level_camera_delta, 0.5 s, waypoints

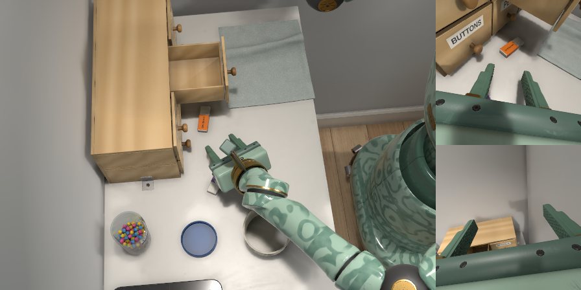R 4 698 794, -98 21 1, -1 -6 100, 110. L -35 1079 475, -40 56 73, 88 1 48, 46. Camera 1119, -4 91 40, 100 4 0

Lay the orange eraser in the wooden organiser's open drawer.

R500500500 L470503558500498500500
